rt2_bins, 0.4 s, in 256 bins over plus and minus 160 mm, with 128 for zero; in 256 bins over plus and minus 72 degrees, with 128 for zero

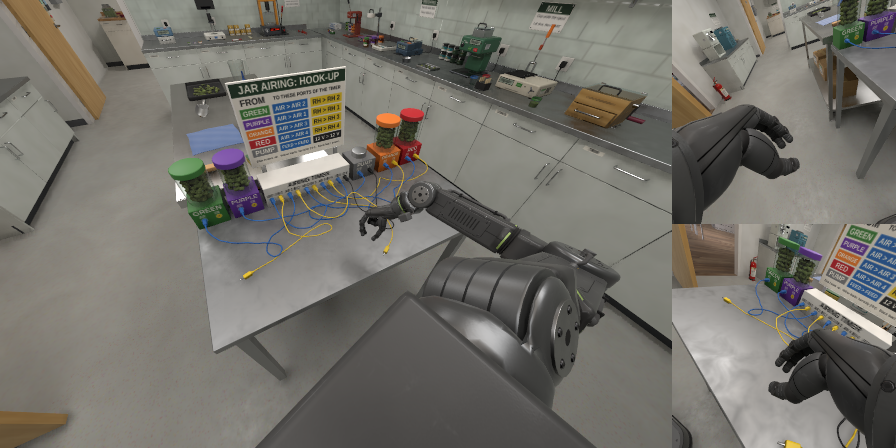R 363 -415 134, -6 37 -93, 99 16 0, 21, tips 12 23 104, 20 56 105, 5 56 105, -8 34 56, -18 33 50. L 336 402 139, 3 -37 -93, -100 -8 0, 21, tips 12 -22 105, 20 -56 106, 5 -56 105, -8 -34 56, -18 -33 50. Base. Head -42 48. Camera 111 -51 661, 50 -45 -74, -67 -74 0

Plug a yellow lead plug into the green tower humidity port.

0 125 107 125 128 128 132 189 128 128 128 128 128 128 128 128 128 128 128 128 128 128 128 127 128 128 128 128 128 188 128 128 128 128 128 128 128 128 128 128 128 128 128 128 128 128 128 128 128 128
